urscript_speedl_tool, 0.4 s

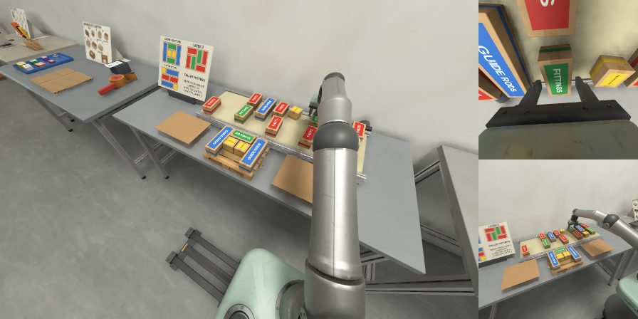R 405 492 694, 21 91 37, -86 0 50, 68. Base. Camera 550, 0 78 63, 100 0 0

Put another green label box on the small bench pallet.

speedl(in_tool([0.000, 0.001, 0.039, 0.02, 0.00, -0.01]), a=5)
rq_move(98)
set_base([0.000, 0.000, 0.000])
